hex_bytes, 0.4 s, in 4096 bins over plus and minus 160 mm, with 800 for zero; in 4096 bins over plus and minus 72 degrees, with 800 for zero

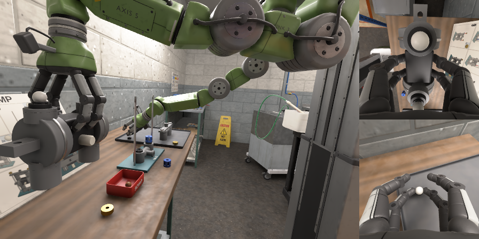R -270 266 998, -68 64 35, 46 0 89, 34, tips 19 -25 146, 18 25 146, -18 15 149, -18 -15 149. L -209 79 341, -1 100 -7, -98 0 18, 47, tips 19 31 146, 18 -32 146, -18 -32 146, -18 31 146. Base. Camera 318, 1 18 98, 100 -6 0

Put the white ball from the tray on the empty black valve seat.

7568E135A83B7387C5BB08008008008008008008008008008008008008017FA7FD800800800BF6800800800800800800800800800800800800800800800
